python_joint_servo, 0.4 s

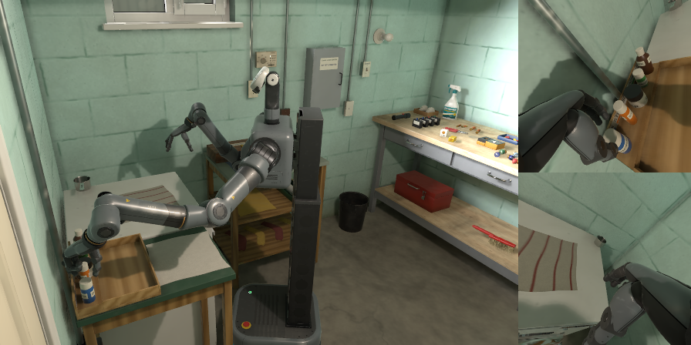R joints 22 22 -2 131 19 -112 21, 518 -251 191, 0 0 -100, 100 0 0, 96, tips 17 -13 122, 29 106 123, 6 107 125, -18 107 121. L joints 33 56 20 58 56 -83 -34, 580 650 139, 1 0 -100, -99 14 -1, 43, tips 17 -17 123, 26 -77 125, 6 -77 125, -13 -40 67. Torso joints 649. Base. Camera 19 1542 886, 5 -91 -41, -100 -6 1
right.servo_j([0.378, 0.380, -0.034, 2.286, 0.330, -1.960, 0.371])
right.gripper.move(0.096)
right.move_thumb(0.017, -0.013, 0.122)
right.move_index(0.029, 0.106, 0.123)
right.move_middle(0.006, 0.107, 0.125)
right.move_ring(-0.018, 0.107, 0.121)
left.servo_j([0.580, 0.977, 0.342, 1.018, 0.976, -1.441, -0.601])
left.gripper.move(0.043)
left.move_thumb(0.017, -0.017, 0.123)
left.move_index(0.026, -0.077, 0.125)
left.move_middle(0.006, -0.077, 0.125)
left.move_ring(-0.013, -0.040, 0.067)
torso.move(0.649)
base.move(0.000, 0.000, 0.000)

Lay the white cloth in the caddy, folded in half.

left.servo_j([0.369, 0.870, 0.427, 1.481, 0.940, -1.556, -0.356])
left.gripper.move(0.051)
left.move_thumb(0.017, -0.013, 0.123)
left.move_index(0.026, -0.080, 0.125)
left.move_middle(0.006, -0.080, 0.125)
left.move_ring(-0.013, -0.040, 0.066)
